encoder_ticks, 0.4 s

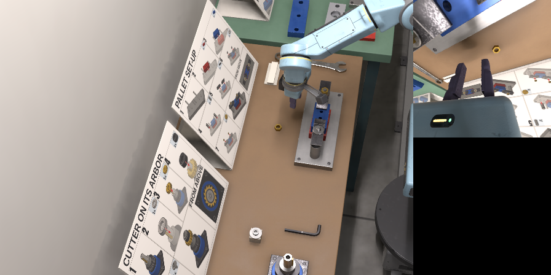R joints -2 25 20 94 -31 75 18, 543 137 103, 0 -1 -100, 25 97 -1, 30. Torso joints 444. Base. Camera 419 1350 1617, 19 -56 -81, -97 -22 -7
2030,2330,2277,3117,1700,2896,2252,30,444,0,0,2048

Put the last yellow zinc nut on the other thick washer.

2072,2398,2381,3091,1621,2880,1814,30,444,0,0,2048
